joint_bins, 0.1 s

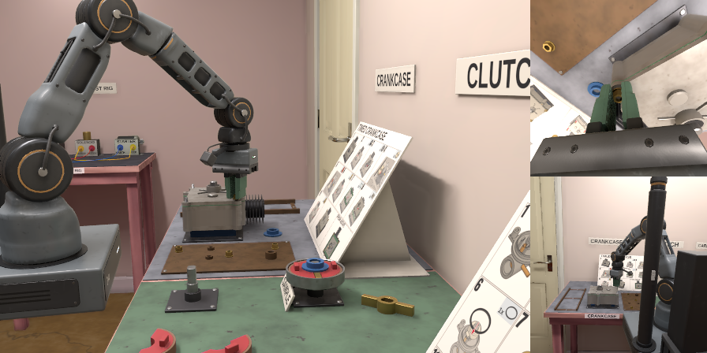R joints -25 23 108 0 49 147, 452 186 110, 0 0 -100, -85 53 0, 12. Torso joints 507. Base. Camera 315 -974 354, 17 97 -17, 98 -18 -2

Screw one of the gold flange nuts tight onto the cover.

128 128 128 128 128 135 16 128 128 128 128
